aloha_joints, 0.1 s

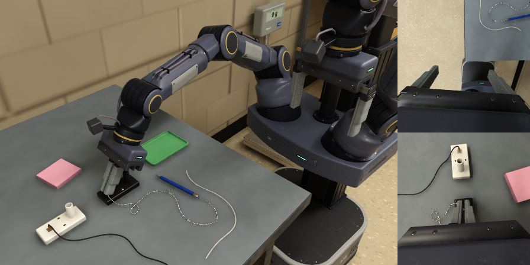R joints -17 67 -6 32 -22 55 13, 776 -64 30, 53 4 -85, 10 -100 1, 4. L joints -13 20 0 57 -20 107 8, 472 244 255, 0 0 -100, 0 -100 0, 110. Torso joints 332. Camera 971 499 585, -52 -63 -58, -77 64 -1
[-0.231, 0.352, 0.000, 0.992, -0.356, 1.861, 0.139, 1.00, -0.301, 1.163, -0.103, 0.566, -0.378, 0.956, 0.227, 0.04, 0.332]

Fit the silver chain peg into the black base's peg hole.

[-0.230, 0.353, 0.000, 0.992, -0.356, 1.861, 0.138, 1.00, -0.301, 1.165, -0.103, 0.565, -0.378, 0.958, 0.227, 0.16, 0.331]
